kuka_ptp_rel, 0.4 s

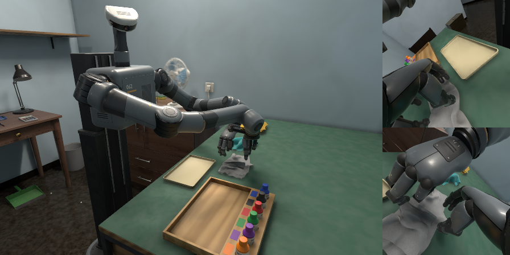R joints 71 4 -59 54 87 -62 -45, 576 191 71, 0 -1 -100, -12 99 -1, 44, tips 17 17 123, 26 77 125, 6 77 124, -13 40 67. L joints 19 50 -20 112 89 -86 -59, 473 190 70, 0 0 -100, 15 99 0, 44, tips 17 -16 124, 26 -77 125, 6 -77 125, -13 -40 67. Torso joints 630. Base. Camera 729 -789 536, -39 86 -33, 91 41 0

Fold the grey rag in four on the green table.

R: PTP_REL {A1 -5.32, A2 8.61, A3 -1.27, A4 14.55, A5 -6.18, A6 5.00, A7 12.97}
R: GRIP(44.2)
L: PTP_REL {A1 -3.32, A2 0.84, A3 3.82, A4 -0.02, A5 -0.22, A6 3.73, A7 3.27}
L: GRIP(44.1)
